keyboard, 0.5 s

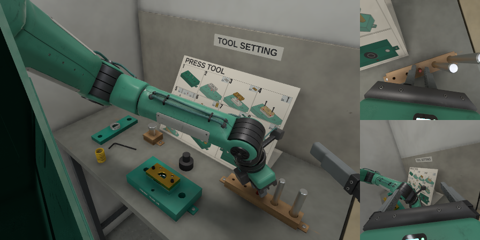R 268 239 274, -20 7 98, 98 5 19, 110. L 214 507 418, 35 93 13, 36 -1 -93, 22. Base. Camera 555, 0 56 83, 100 0 0

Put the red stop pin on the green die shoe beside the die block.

L> a1 f1 x22
